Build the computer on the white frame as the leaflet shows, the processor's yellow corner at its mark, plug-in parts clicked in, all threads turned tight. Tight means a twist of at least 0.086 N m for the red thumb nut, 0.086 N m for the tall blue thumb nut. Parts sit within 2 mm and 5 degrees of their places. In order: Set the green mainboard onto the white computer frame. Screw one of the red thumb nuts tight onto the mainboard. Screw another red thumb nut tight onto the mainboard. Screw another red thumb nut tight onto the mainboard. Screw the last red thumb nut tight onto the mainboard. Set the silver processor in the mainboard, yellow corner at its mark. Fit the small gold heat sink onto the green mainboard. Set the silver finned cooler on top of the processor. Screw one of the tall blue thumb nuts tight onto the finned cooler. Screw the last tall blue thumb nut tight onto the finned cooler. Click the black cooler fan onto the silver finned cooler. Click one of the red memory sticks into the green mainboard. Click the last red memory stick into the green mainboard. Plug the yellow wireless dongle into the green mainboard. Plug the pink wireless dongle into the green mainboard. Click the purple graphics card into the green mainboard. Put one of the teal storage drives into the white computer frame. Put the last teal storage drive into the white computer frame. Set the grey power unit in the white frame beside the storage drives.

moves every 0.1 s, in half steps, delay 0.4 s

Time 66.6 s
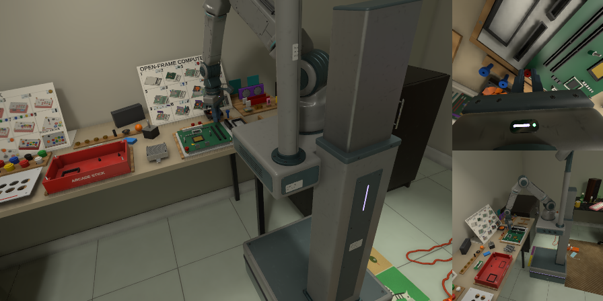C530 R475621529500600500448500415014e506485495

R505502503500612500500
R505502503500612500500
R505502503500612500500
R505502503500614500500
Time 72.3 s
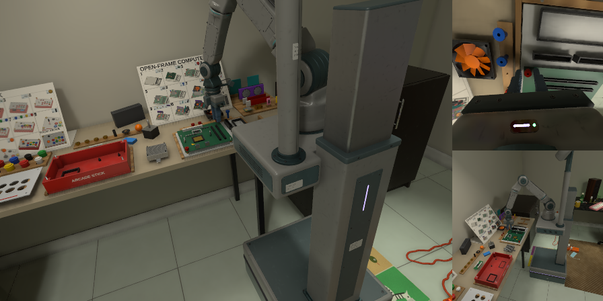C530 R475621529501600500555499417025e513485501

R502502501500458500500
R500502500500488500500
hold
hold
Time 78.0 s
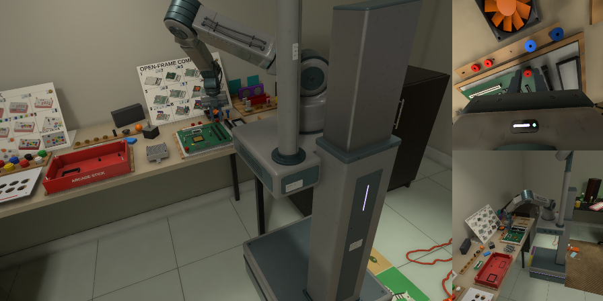C530 R475620529501600501600499503025e472506462

R502480501499398502500e514478492
R498482503500398500500e515478495
R495484504500398500505e514480499
R492488505500398500500
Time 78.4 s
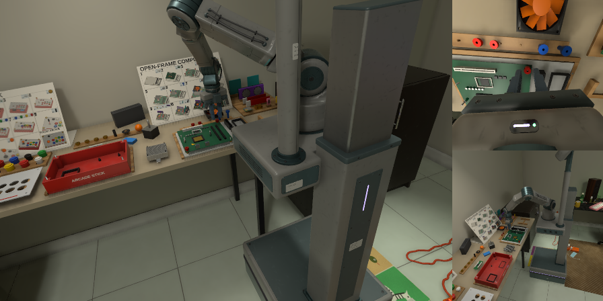C530 R475617529501600500584499553025e476501463

R487492506498396499500
R480496509500396500500
R478500510500398500500
R473504509500398500500
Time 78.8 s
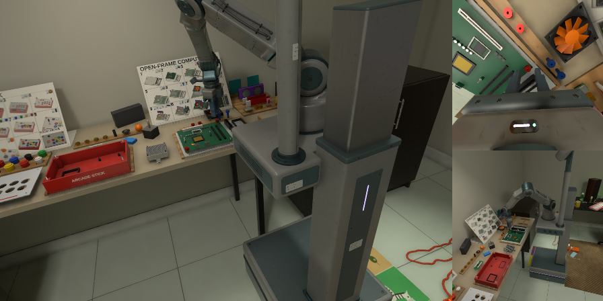C530 R474613529501600501527499596030e482493466

R470506510498398499500e492514509
R468506511500398500500e491516511
R468506511500398500500e492516514
R469506512499396502500e492516516
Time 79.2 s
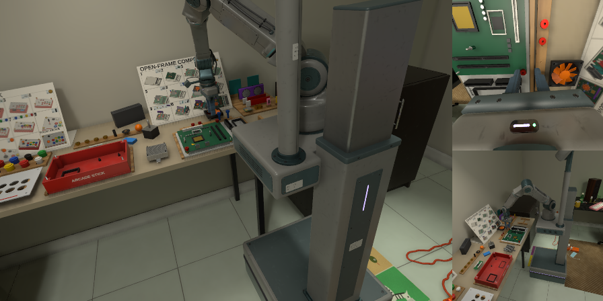C530 R469612531501600501455500589030e487489471

R470508510499396502500
R470508510500398500500
R471508508500398500500
R477512507500398500500
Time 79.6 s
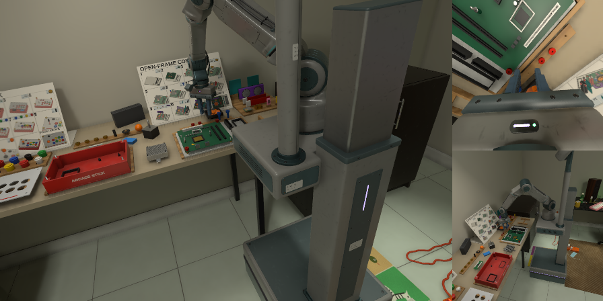C530 R462613533501600501406501535030e489489477

R485516505500402500500
R493518503500406500500
R497516501500422500500
R502514501500444500500
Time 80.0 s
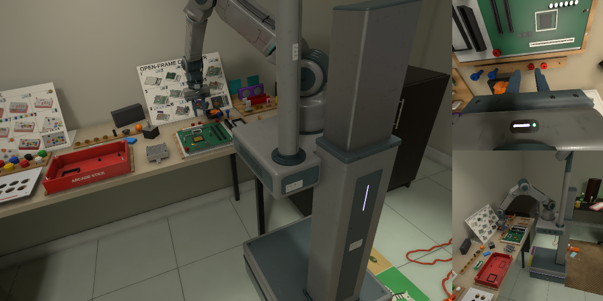C530 R456614535500600500407500463030e492490484

R502510501500466500500
hold
hold
R503502499
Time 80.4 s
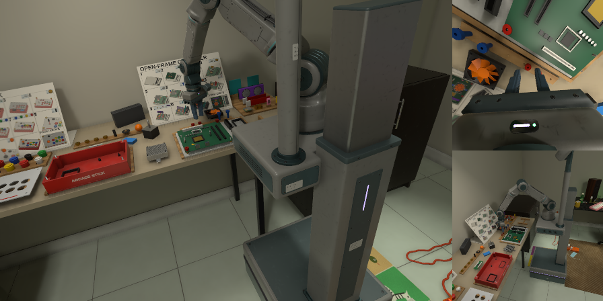C530 R454617535501600500446500416030e495491490

hold
R503510499
R503524499
R503534499
R503534502
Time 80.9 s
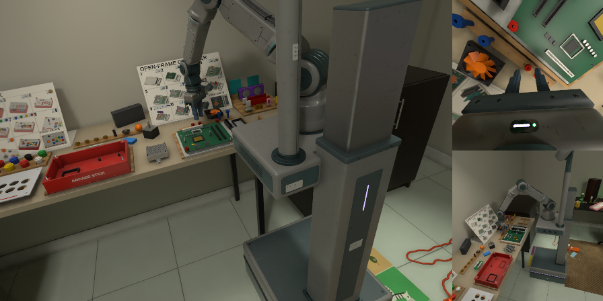C530 R454618535501600500455500411030e495492492

R503524502
hold
R503504499499500502470
hold
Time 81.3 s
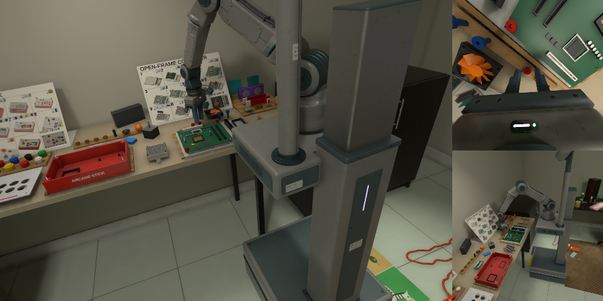C530 R454623535501600500455500411030e494494493

hold
hold
R503494502
R503478502
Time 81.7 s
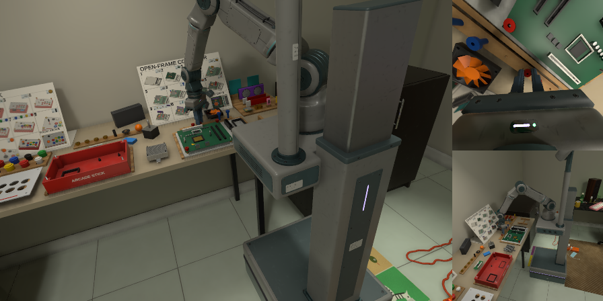C530 R454625535500600500455500411014e493496494

R505460499498494499500
R506452494500486500500
R514454485500470500500e498478468
R523462474500448500500
R530474462500424500500
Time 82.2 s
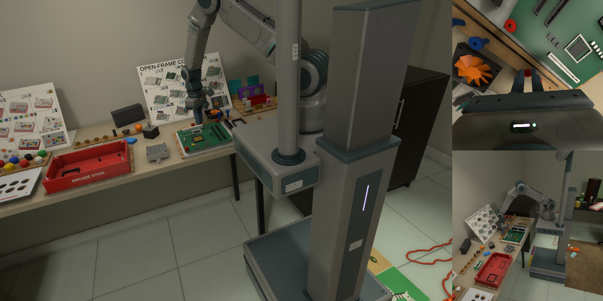C530 R454623535500600500455500411014e494495494

R536488456500408500500
R540496449498398499500
R539500447498394499500
R541500448500394500500
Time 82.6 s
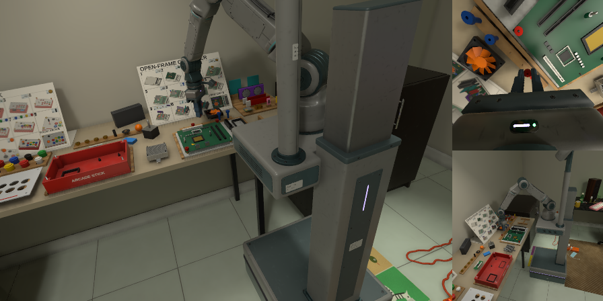C530 R456613532500600500475500403014e499487490

R541500448500394500500
R541500448500394500500
R541500448498394499500
R541500448498394499500
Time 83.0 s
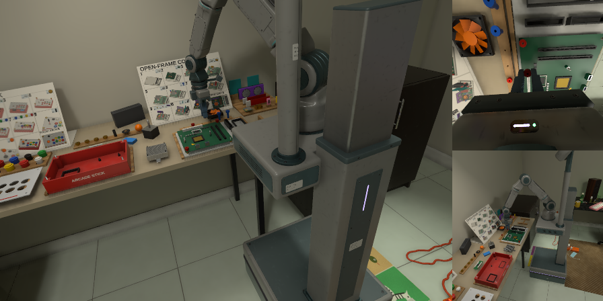C530 R463611522501600499544499410014e508480491

R541500448498394499500e503492490
R540500449499394502500e502492489
R540500449499394502500
R542500450500394500500
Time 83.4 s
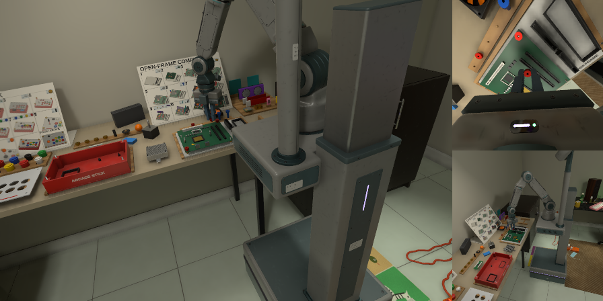C530 R471611510501600500594499466014e516476491

R543500449498394499500
R539502451498394499500
R537506459500394500500
R528514470499398502500
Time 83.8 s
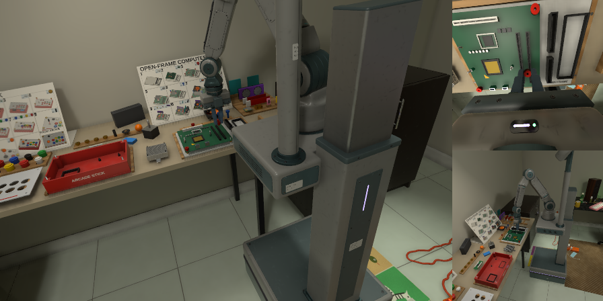C530 R479610499501600500591500540014e522473490

R519524481497404501500
R512528491498420499500e470532533
R505524499500442500500e471532532
R502514501502466501500e479526527
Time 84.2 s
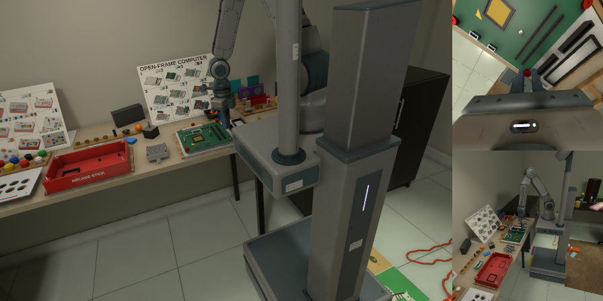C530 R487611489501600500537500593014e526471490

R503508502500484500500e482522522
R503504502e482518515
Re480514509
hold
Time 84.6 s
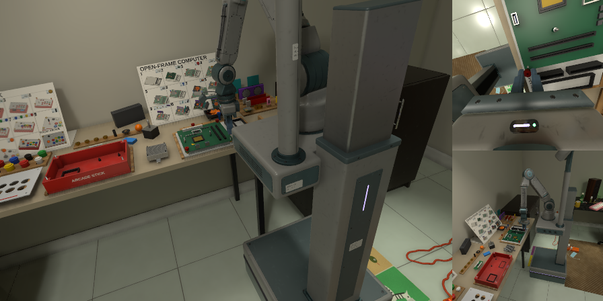C530 R489615486501600499480501598014e526474495

hold
R502506504502500501500
R502512504
R502512504
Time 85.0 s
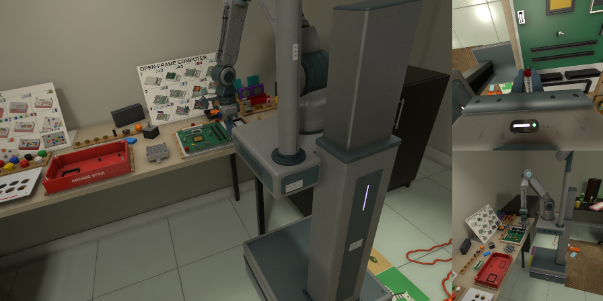C530 R489616486501600499473501596014e527476498

R501510503
R503510502
R503512502
R502512501
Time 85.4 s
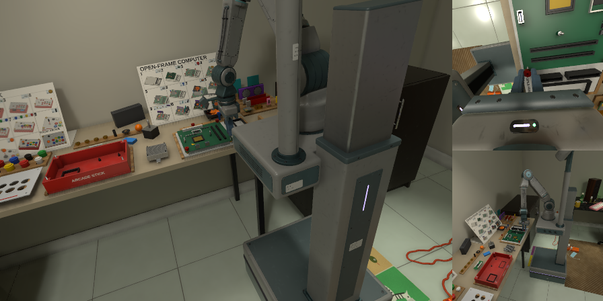C530 R489617486501600500473500596014e525476498

R502512501
R503512502
R503510502500506500500
R503506502500546500500
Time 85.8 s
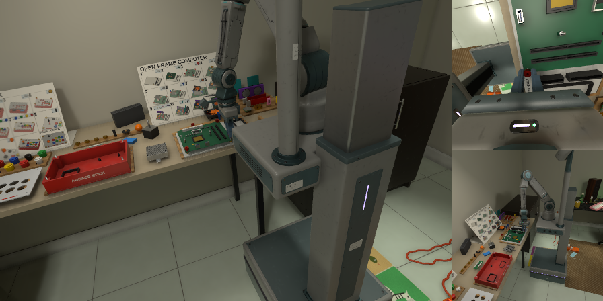C530 R489619486500600500473500596014e523477498

R503504502500588500500
R503504502500612500500
R502504501500616500500
R502504501502616501500
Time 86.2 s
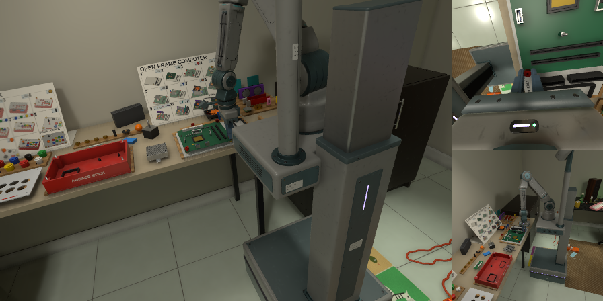C530 R489620486501600500475500597014e521478498

R502504501502616501500
R502504501501616498500
R503504502500616500500
R503504502500616500500
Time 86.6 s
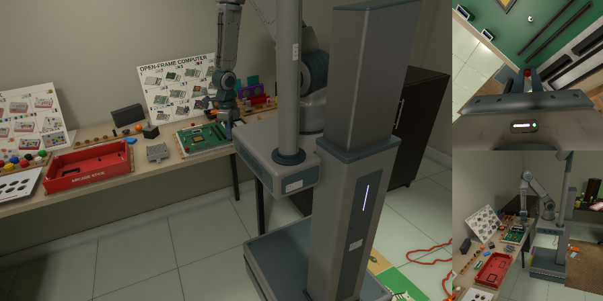C530 R489620486501600499544500590014e518476493

R503504502500616500500
R503504502498614499500
R503504502498614499500
R502504504500616500500
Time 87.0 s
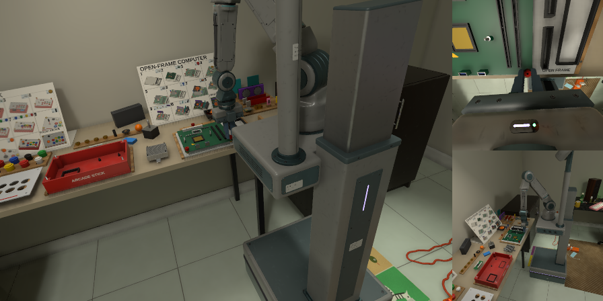C530 R489620486501600500596499528014e513475486

R502504504500616500500
R502504504498616499500
R502504504498616499500
R502504504500616500500
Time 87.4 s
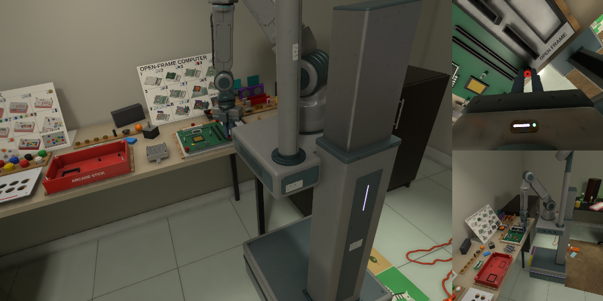C530 R489620486501600500585499448014e510475483

R502504504500616500500
R502504504500616500500
R503504502500616500500
R505504503500616500500
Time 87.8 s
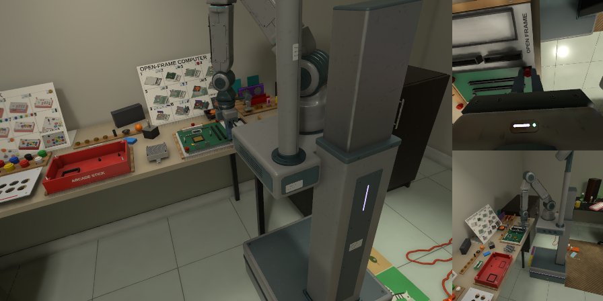C530 R489620486501600499519499402014e509475480

R505504503500614500500
R505504503500614500500
R507506504500616500500
R508506502500616500500
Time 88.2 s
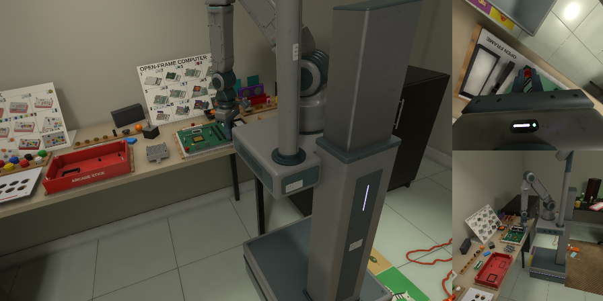C530 R489620486501600500440500420014e507475478

R508508502500616500500
R508508502500616500500e449516438
R508508502500616500500e444520431
R508508502501614498500e443522428
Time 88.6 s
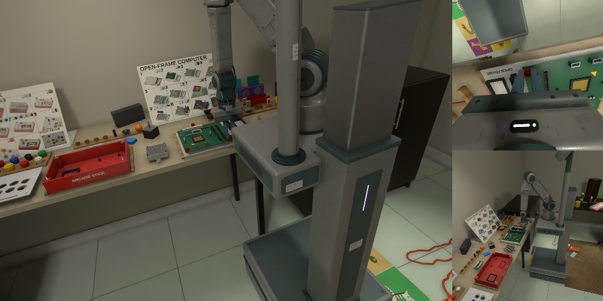C530 R489620486501600500400501491014e505475475

R508508502501614498500e442524425
R508508502503616499500e443526424
R508508502502616501500e446528423
R508508502502614501500e450530425
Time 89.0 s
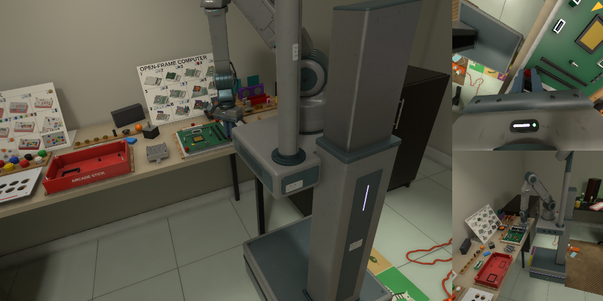C530 R489620486501600499427501568014e502475470

R508506502503614499500e455530428
R507506504501616498500e458530435
R505506503501608498500e463530438
R505506503503568499500
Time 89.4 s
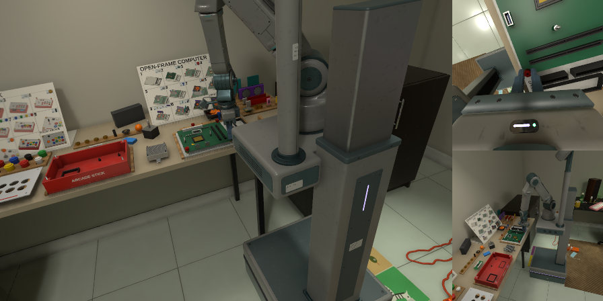C530 R489620486501600500501500600014e496477461

R505506503503526499500
hold
hold
R507506504500498500511
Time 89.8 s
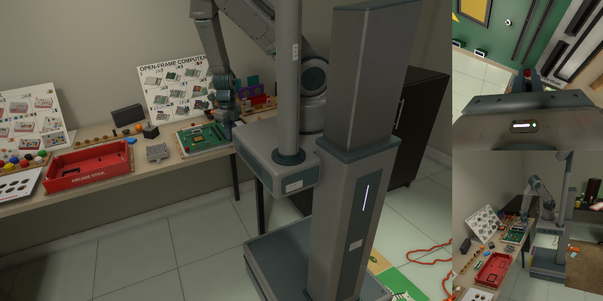C530 R489620486501600500573500568014e491480453

hold
hold
R505506499
R505506499500492500500
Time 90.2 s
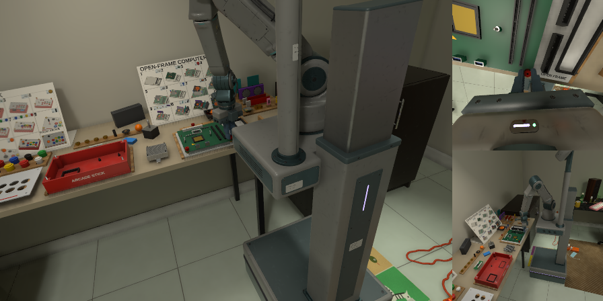C530 R489620486501600500581499559014e491481452

R506506501500456500500
R506504501500414500500
R506504501500392500500
R506506501498388499500e496502507
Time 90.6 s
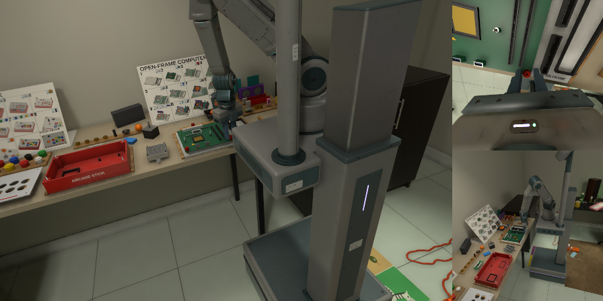C530 R489620487501600500581499559025e491481452

R506508501497390501500
R506508501497390501500
R506506501499388502500
R506506501499388502500
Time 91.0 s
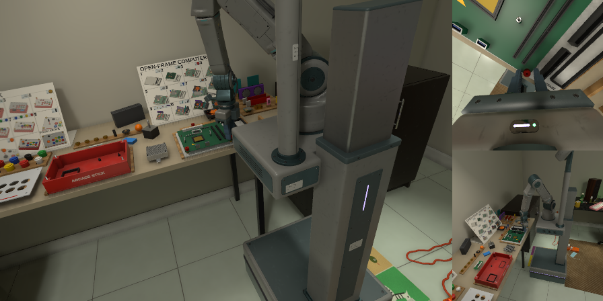C530 R489620487501600501542499591025e494478456

R507506500498390499500
R506506501498390499500
R504506500499390502500
R504506500499390502500
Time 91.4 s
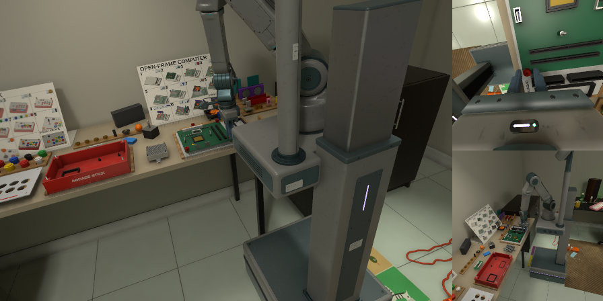C530 R489620487501600500464500593025e499476465

R504504500499390502500
R503504499498388499500
R502504501498390499500
R502504501500390500500
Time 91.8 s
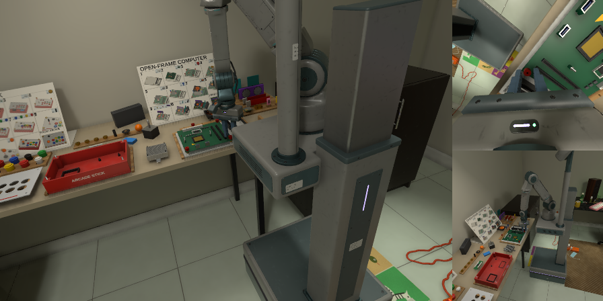C530 R489620487501600500408501540025e504474472

R503504502500390500500
R504504500500390500500
R503502499500390500500
R504502500500390500500
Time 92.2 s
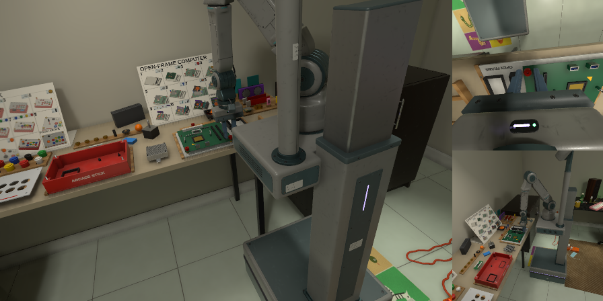C530 R489620487501600499408500461025e506474476

R503502502500390500500
R503502502498390499500
R502502501498390499500
R503502502500390500500
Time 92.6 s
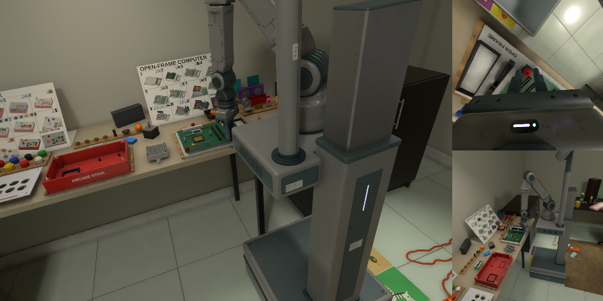C530 R488620486501600500463500407025e508474478

R503502502500390500500
R503502502500390500500
R503502502500390500500e487508499
R503502502500390500500
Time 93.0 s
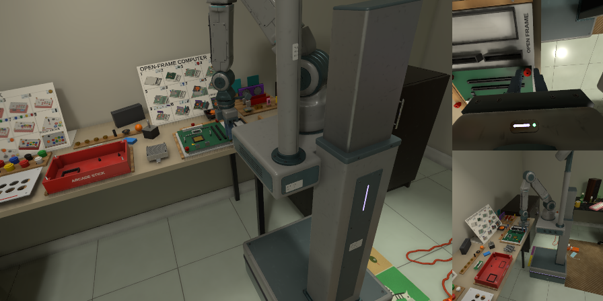C530 R489620486501600499541499409025e510474481

R503502502499388502500
R503502502499388502500
R503502502500390500500
R502502501500390500500
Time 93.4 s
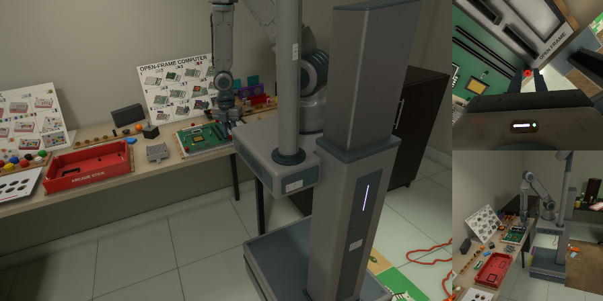C530 R489620486502600500594498465025e511475483

R502504504500390500500
R504504505499390502500e500518528
R503504502499390502500
R504504500500390500500
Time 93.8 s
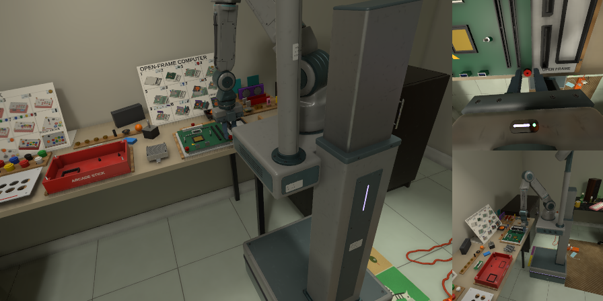C530 R489620486501600500590499544025e514475487

R503504502500390500500
R502504504500396500500
R503504502499434502500
R503504502499474502500
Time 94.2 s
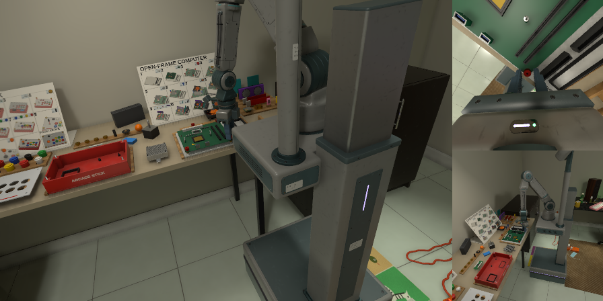C530 R489620486501600500532500595025e518477493

hold
hold
hold
hold
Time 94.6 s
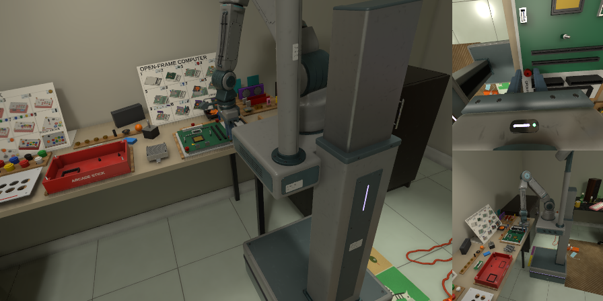C530 R489620486501600500465501594025e522479500

hold
hold
R503504502
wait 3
R502504501502500501485
hold
R502504501500500500500
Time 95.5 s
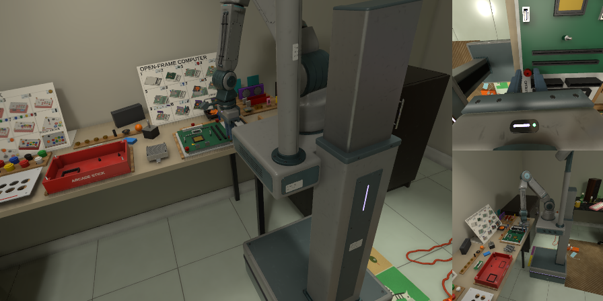C530 R489620486500600499464501593025e523479500

hold
R502504501500500500495
hold
R502504501500524500500
R502504501500566500500
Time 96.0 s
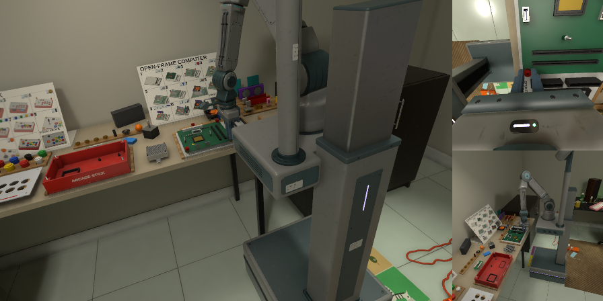C530 R489621486500600500464500593015e522479500

R502504501500598500500
R502504501500610500500
R502504501500612500500
R502504501502610501500
